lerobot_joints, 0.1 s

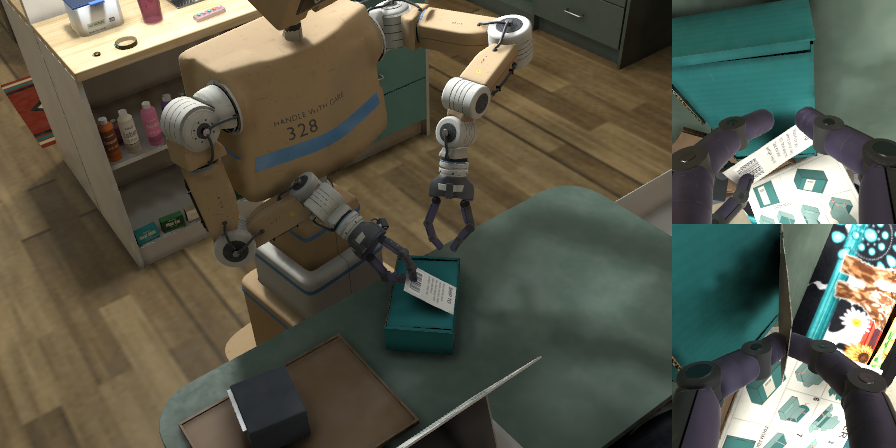R joints 9 2 -61 120 71 -46 -43, 438 -86 121, 89 14 -42, 37 29 88, 0, tips 0 -4 145, 0 6 146. L joints 97 20 -100 106 -56 -11 25, 424 40 124, 25 -40 -88, 85 53 0, 14, tips 0 16 146, 0 -14 147. Torso joints 410. Base. Camera 1242 -856 1196, -62 46 -64, 66 75 -9
{"right_j1.pos": 9.1, "right_j2.pos": 2.4, "right_j3.pos": -60.6, "right_j4.pos": 120.5, "right_j5.pos": 71.4, "right_j6.pos": -46.1, "right_j7.pos": -43.3, "right_grip.pos": 0, "right_thumb_x.pos": 0.0, "right_thumb_y.pos": -4.3, "right_thumb_z.pos": 144.6, "right_index_x.pos": 0.0, "right_index_y.pos": 6.0, "right_index_z.pos": 145.8, "left_j1.pos": 96.9, "left_j2.pos": 20.3, "left_j3.pos": -99.8, "left_j4.pos": 105.5, "left_j5.pos": -55.8, "left_j6.pos": -11.0, "left_j7.pos": 24.8, "left_grip.pos": 11, "left_thumb_x.pos": 0.0, "left_thumb_y.pos": 15.7, "left_thumb_z.pos": 146.1, "left_index_x.pos": 0.0, "left_index_y.pos": -14.5, "left_index_z.pos": 146.5, "t1.pos": 410.2, "forward.pos": 0.0, "left.pos": 0.0, "turn_left.pos": 0.0}

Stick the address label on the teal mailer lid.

{"right_j1.pos": 6.8, "right_j2.pos": 4.3, "right_j3.pos": -60.2, "right_j4.pos": 120.2, "right_j5.pos": 67.7, "right_j6.pos": -44.4, "right_j7.pos": -39.4, "right_grip.pos": 0, "right_thumb_x.pos": 0.0, "right_thumb_y.pos": 18.5, "right_thumb_z.pos": 130.2, "right_index_x.pos": 0.0, "right_index_y.pos": -29.1, "right_index_z.pos": 121.5, "left_j1.pos": 96.1, "left_j2.pos": 14.9, "left_j3.pos": -100.0, "left_j4.pos": 97.2, "left_j5.pos": -54.7, "left_j6.pos": -9.4, "left_j7.pos": 22.5, "left_grip.pos": 11, "left_thumb_x.pos": 0.0, "left_thumb_y.pos": 15.8, "left_thumb_z.pos": 145.8, "left_index_x.pos": 0.0, "left_index_y.pos": -14.8, "left_index_z.pos": 146.6, "t1.pos": 409.5, "forward.pos": 0.0, "left.pos": 0.0, "turn_left.pos": 0.0}
